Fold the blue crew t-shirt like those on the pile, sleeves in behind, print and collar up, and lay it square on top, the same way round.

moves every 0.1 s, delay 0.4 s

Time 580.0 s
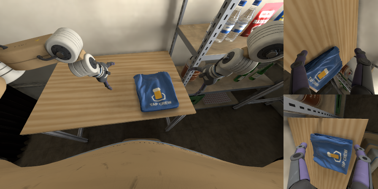C558 R578606339495591542511542410126t500425646i500574647e625527284 L459606350509582557512442581126t500575646i500426647e402545302 E500557

hold
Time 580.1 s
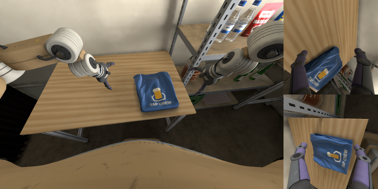C558 R578606339495591542511542410126t500425646i500574647e625527284 L459606350509582557512442581126t500575646i500426647e402545302 E500557

done
